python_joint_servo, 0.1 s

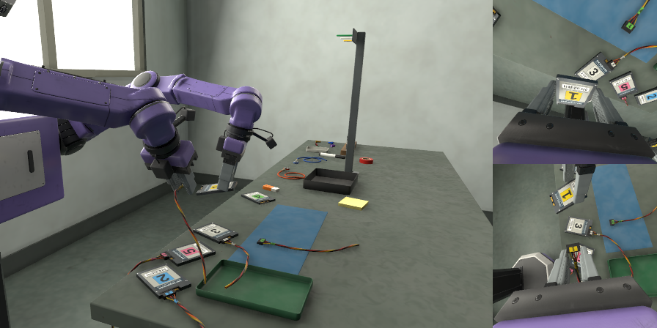R joints 131 12 50 76 5 -63 139, 558 55 166, 2 59 -80, 100 -3 0, 23. L joints 125 23 41 58 102 117 -10, 585 245 126, -23 -4 -97, 18 -98 0, 69. Torso joints 545. Camera 915 -652 409, -28 93 -24, 95 30 3
right.servo_j([2.289, 0.204, 0.865, 1.324, 0.094, -1.100, 2.426])
right.gripper.move(0.023)
left.servo_j([2.177, 0.395, 0.722, 1.012, 1.780, 2.037, -0.180])
left.gripper.move(0.069)
torso.move(0.545)

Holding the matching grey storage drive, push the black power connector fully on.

right.gripper.move(0.000)
left.servo_j([2.160, 0.381, 0.717, 0.944, 1.814, 2.110, -0.055])
left.gripper.move(0.059)
